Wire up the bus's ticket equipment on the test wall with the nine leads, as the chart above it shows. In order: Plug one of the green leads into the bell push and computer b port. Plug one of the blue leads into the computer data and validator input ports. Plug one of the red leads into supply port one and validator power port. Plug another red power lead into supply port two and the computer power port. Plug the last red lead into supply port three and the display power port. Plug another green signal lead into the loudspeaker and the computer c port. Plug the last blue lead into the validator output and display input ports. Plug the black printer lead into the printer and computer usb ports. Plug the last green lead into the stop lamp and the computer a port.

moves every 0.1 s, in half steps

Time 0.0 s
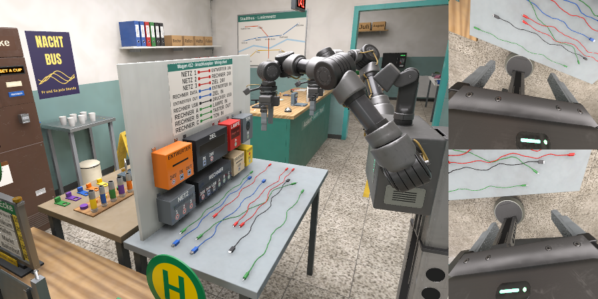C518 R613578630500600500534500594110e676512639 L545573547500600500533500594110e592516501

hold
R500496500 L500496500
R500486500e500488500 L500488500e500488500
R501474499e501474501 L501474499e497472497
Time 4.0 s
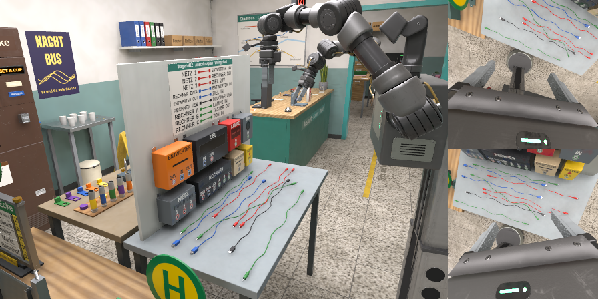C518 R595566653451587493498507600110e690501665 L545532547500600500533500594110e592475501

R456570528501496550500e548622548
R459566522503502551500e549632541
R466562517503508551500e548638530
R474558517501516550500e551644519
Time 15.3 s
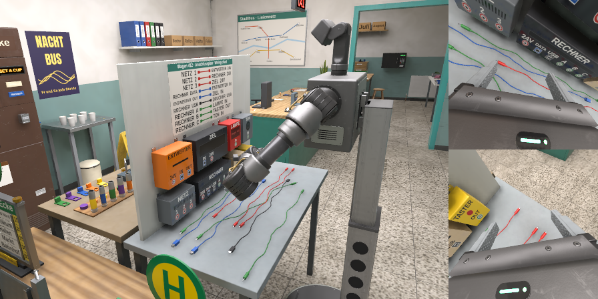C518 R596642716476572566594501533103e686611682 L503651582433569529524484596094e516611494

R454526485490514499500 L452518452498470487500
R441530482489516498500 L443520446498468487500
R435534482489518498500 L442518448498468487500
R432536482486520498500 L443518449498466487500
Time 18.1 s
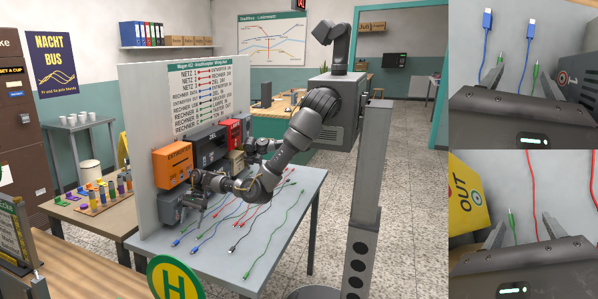C518 R548684703520590538589500454076e612625665 L460682540477590463416501554076e530625510

R499528499 L496518504500490500500
R501520501 L499514504500494500500
R501510501 L500516500
L500516500
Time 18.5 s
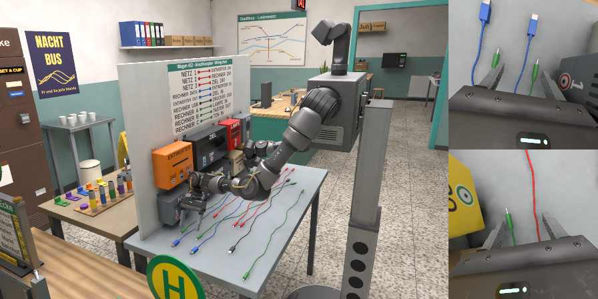C518 R548689703521590538588500452076e610625664 L458686541480590462412501548076e529624513

L500518500
R499500499 L500516500
hold
hold
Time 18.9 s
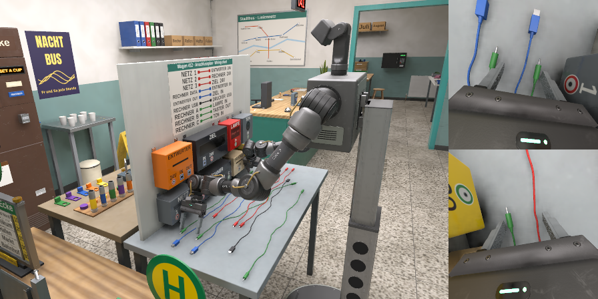C518 R548689703521590538588500452076e610625664 L458689541480590462412501548076e529624514

R501500499500500500460
R500500500500500500460 L500500500
R500500500500500500460
R500500500500500500460
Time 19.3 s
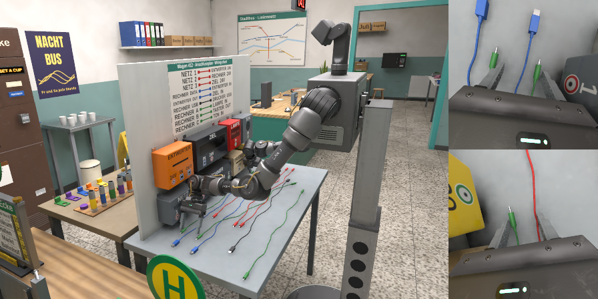C518 R548689703521590538588500452049e610625664 L458689541480590462412501548076e529624514

R500500500500500500460
hold
hold
hold
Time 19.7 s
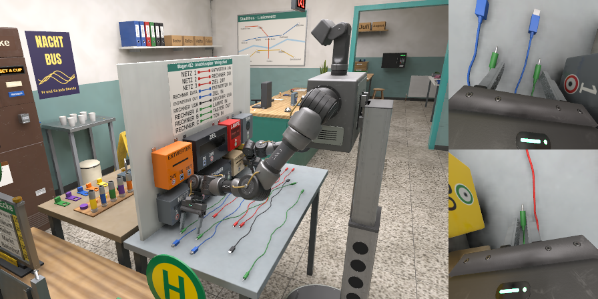C518 R548689703521590538588500452016e610625664 L458689541480590462412501548076e529624514

hold
hold
hold
R501504499
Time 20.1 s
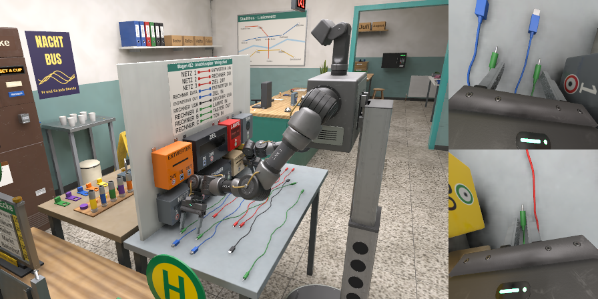C518 R548690703521590538588500452016e610625664 L458689541480590462412501548076e529624514

R501506499
R500508500
R500508500
hold
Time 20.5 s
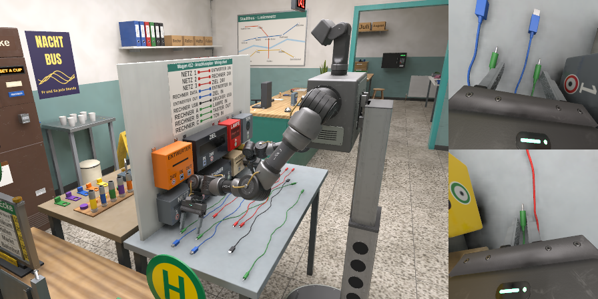C518 R548691703521590538588500452016e610625663 L458689541480590462412501548076e529624514

R500504500500500500484 L500500500500500500460
L500500500500500500460
L499500501500500500460
L499500501500500500460
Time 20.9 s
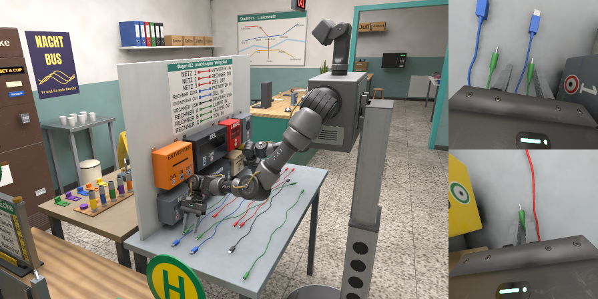C518 R548691703521590538588500452010e610625663 L458689541479590462412501548037e529624514

L499500501500500500460
L500500500500500500470
hold
hold
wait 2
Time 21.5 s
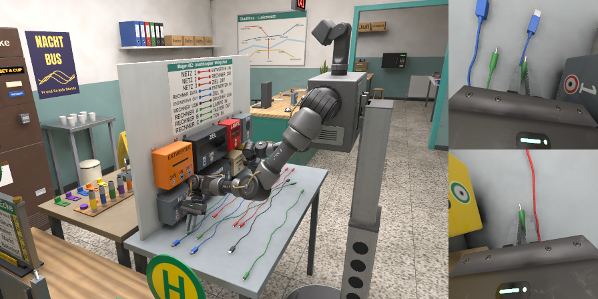C518 R548691703521590538588500452010e609625663 L458689541479590462412500548010e529624514

R507476498500490500500 L506474500499512501500
R511448497500478500500 L511448502499524501500
R516440501501468499500 L526442516501532501500
R517452505503466494500 L539452532503534500500
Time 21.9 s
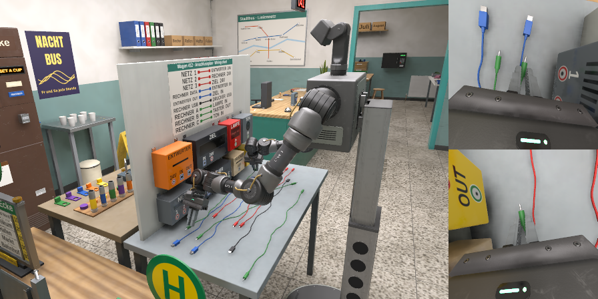C518 R549683702515590541594500465010e617627667 L461681542473590466421499561010e532627508

R513470512504464490500 L547466550503536500500
R509482516502464489500 L550476564503538500500
R508490518502464489500 L552480571504538501500
R509490516504464490500 L553480569504536501500
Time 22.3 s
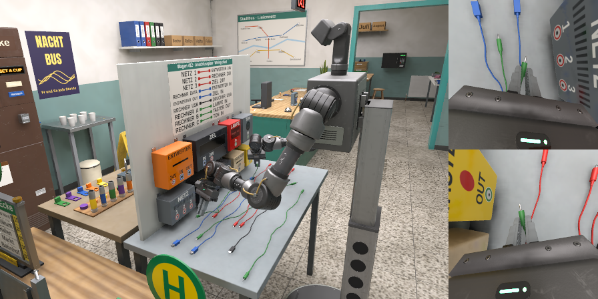C518 R552678705510588546599493491010e623627670 L472675555464590476440497580010e538630505

R511488515507464490500 L556478569504536501500
R511488515505464488500 L556478569504536501500
R511490515504464490500 L553482569504536498500e527514521
R509490516504464490500 L551484572504538498500e527514527
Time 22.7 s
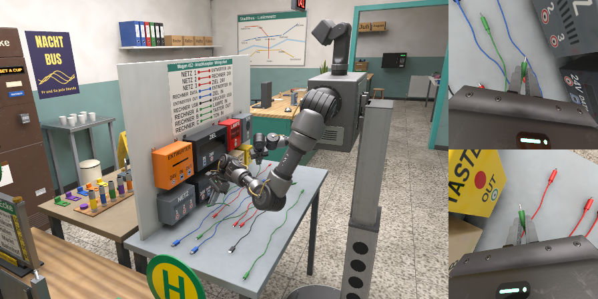C518 R554675708504586551597485517010e629626674 L484670569459591489464495593010e543632508

R511490518504464490500 L547484577504538501500e521510530
R509490516504464490500 L545486578504536501500e514506529
R509490514504464490500 L541490580504536501500e512504535
R509490514505464488500 L537492582506536500500e511502539
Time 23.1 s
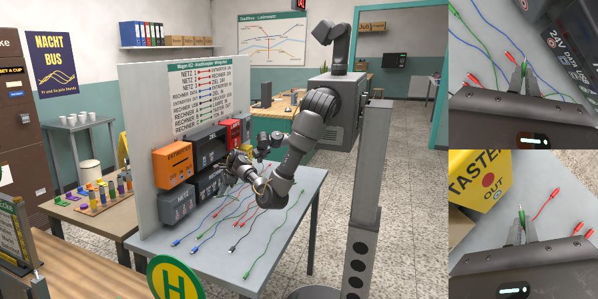C518 R556673712496584554588477542010e636626676 L494667586458591503490492599010e546634514

R509490514505464488500 L533496586506538500500e508500542
R509490516504464490500 L532498588504538501500
R509490516504464490500 L532498588504538501500
R509490514504464490500 L532498588506536500500
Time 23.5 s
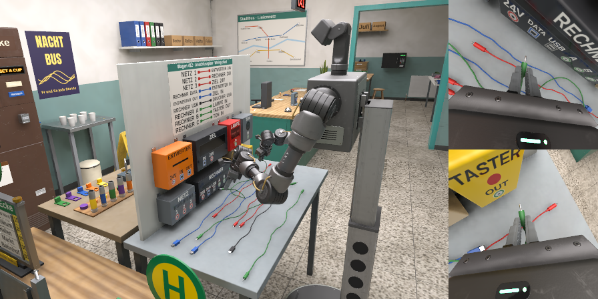C518 R558671715489583554574470561010e642626677 L500667602459590516515489598010e547633523

R509490514505464488500 L533496589506536500500
R509490514505464488500 L531498585504536501500
R508490512504468490500 L528498574504532501500
R508494510501476493500 L521498557503524500500
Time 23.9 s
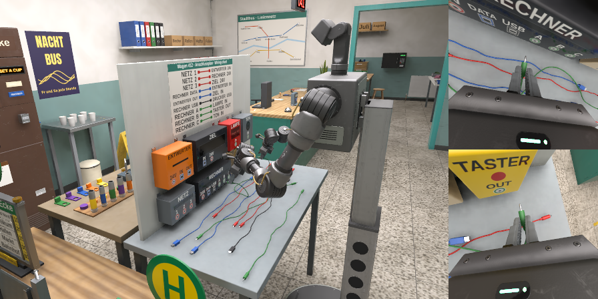C518 R560669718481583553550462578010e646626677 L507666622466589530542486590010e548631533

R504496504501486496500 L514498532503514500500
L505498510
L500500497500502500500
hold
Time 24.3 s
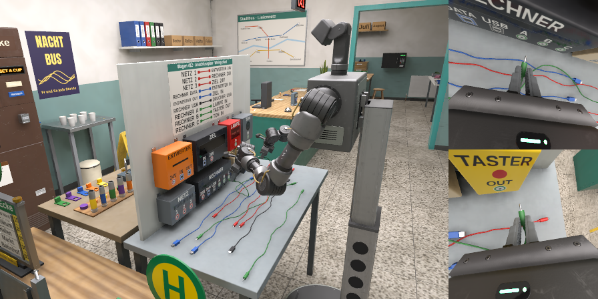C518 R561669719479583552545461580010e647626676 L509666626468589533548485587010e548631536

L500500500
R496502499
R478516494
R461528489501498501500e472482528
